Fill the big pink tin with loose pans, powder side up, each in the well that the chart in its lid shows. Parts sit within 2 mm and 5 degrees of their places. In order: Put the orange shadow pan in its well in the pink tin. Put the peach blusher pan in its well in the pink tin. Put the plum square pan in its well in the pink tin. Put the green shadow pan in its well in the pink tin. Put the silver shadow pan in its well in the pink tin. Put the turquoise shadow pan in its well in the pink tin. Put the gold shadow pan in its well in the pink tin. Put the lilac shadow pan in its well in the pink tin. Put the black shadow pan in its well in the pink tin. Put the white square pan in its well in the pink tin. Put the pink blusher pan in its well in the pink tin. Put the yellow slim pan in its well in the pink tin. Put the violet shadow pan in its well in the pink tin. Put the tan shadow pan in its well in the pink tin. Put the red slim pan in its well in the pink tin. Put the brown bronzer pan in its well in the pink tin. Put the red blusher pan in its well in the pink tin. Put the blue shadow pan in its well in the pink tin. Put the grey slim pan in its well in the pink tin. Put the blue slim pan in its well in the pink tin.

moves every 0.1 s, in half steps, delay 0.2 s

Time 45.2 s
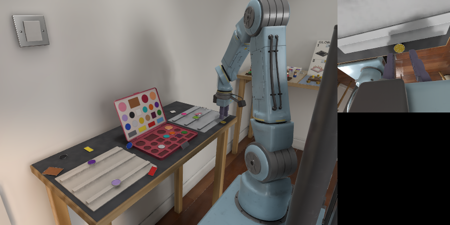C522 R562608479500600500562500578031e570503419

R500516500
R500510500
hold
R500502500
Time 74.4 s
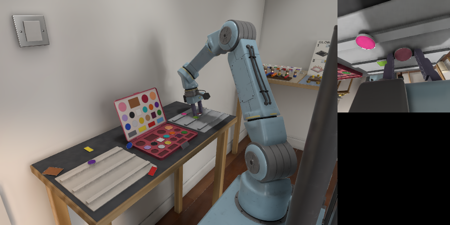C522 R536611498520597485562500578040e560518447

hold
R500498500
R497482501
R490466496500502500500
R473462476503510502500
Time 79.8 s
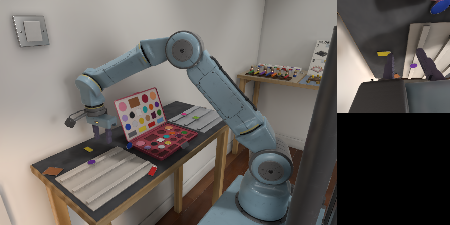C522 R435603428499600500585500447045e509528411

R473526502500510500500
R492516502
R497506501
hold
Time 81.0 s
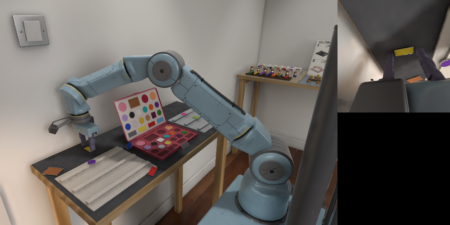C522 R425612430500600500578500437045e501537413

hold
R500500500500500500496
hold
hold
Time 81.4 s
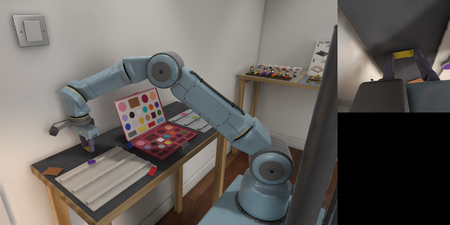C522 R425613430500600500578500437040e501537413

R500496500
R502482501500498500500
R507466500500494500500
R535464493501480498500
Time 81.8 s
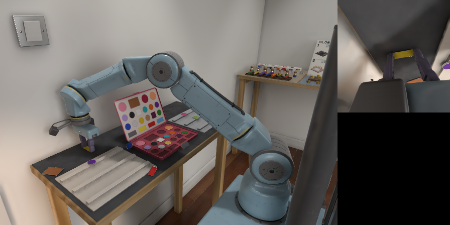C522 R425611430500600500578500438039e502537413

R567472488502462497500
R591482484501448494500
R602494481501440491500
R608500483501438491500
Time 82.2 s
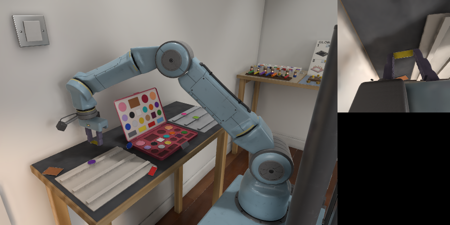C522 R438605428502600501591499459039e512526412

R608498483500438493500
R607498487497438493500
R607496492496438495500
R607494494497438498500
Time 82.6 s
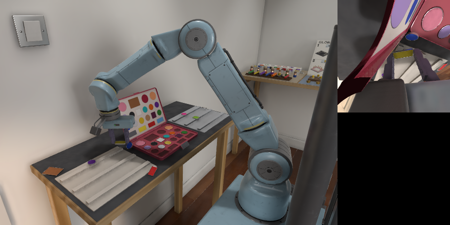C522 R461605424506600503600494504039e528514411

R605492498496440500500
R605490502493440503500
R603488506494442506500
R597490504497444505500
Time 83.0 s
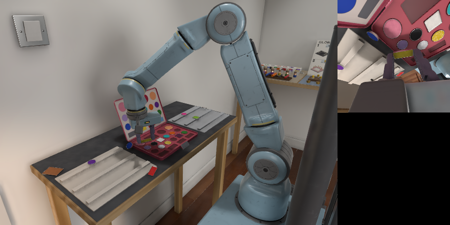C522 R484603424504600502587495549039e547505408

R585496504498450503500
R560510502498464503500
R532522501499480502500
R512518500
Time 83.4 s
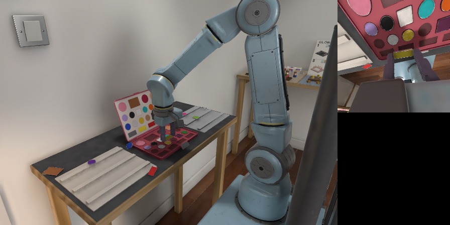C522 R502603424500600500565500576039e561501402

R504506500
R500500500500500500500
hold
R500502500
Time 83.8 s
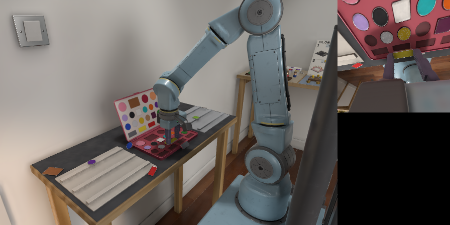C522 R503605424500600500562500578039e561501402

R500512500498500499500
R501522498
R499522497
R499518497
R499514502501500498500
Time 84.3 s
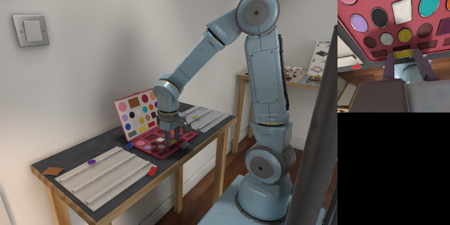C522 R503608424500600499562500578039e559501404

R499510502501500498510
R500504500
hold
R500498500
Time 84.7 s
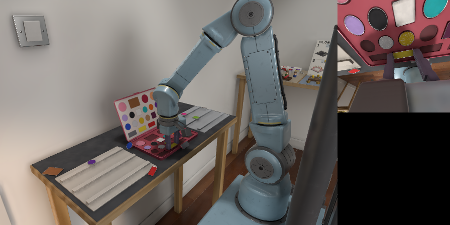C522 R503611424501600500562499578046e557502405

R498496499
R498496499500500500493
hold
hold
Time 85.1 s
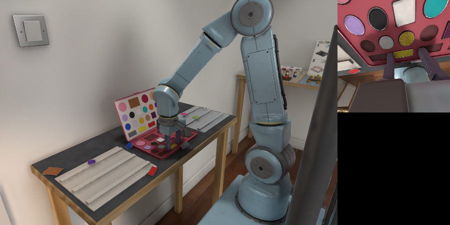C522 R503610424501600500562499578049e557502405

hold
hold
hold
R498478499500500500489
R490460496
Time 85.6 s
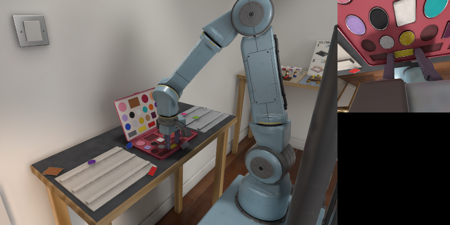C522 R503610424501600500562499578042e557502405

R462460486
R429474474
R408486466
R402494464499500502500
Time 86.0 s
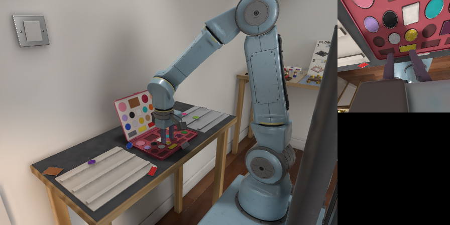C522 R495603421501600500562499578031e556502404

R400496463e433526528
R397496461
R396496463
R397496461
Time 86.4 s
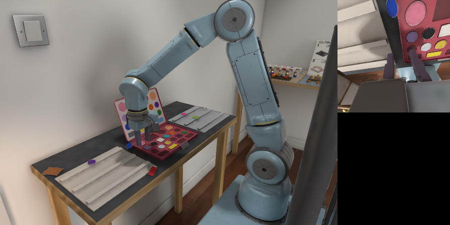C522 R473601413501600500562500578031e542507409

R399496462
R399498465
R402498464
R413502466
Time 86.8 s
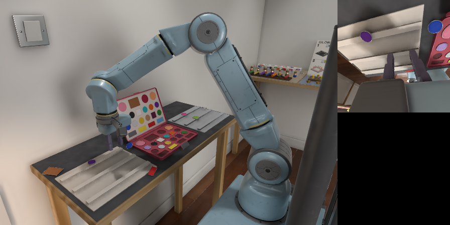C522 R451600405501600500562500578031e524516410

R440514479
R467526489
R488518497
hold
